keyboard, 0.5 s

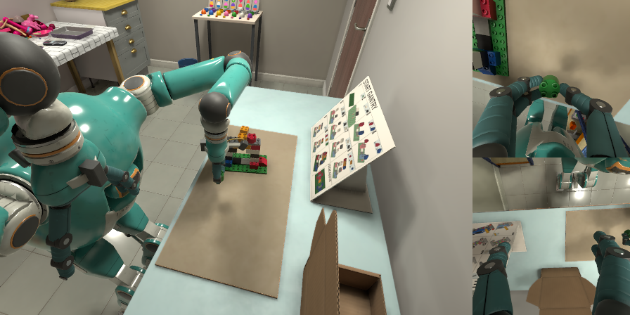R -202 336 221, 0 100 0, 25 0 97, 126, tips 0 -75 146, 12 74 147, -12 74 147. L -44 542 522, 0 100 4, 1 4 -100, 22, tips 0 19 145, 12 -21 146, -12 -19 146. Base. Camera 1454, 1 67 74, 100 -2 0

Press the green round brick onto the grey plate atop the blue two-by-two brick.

L> d24 r44 w97 e4 x15
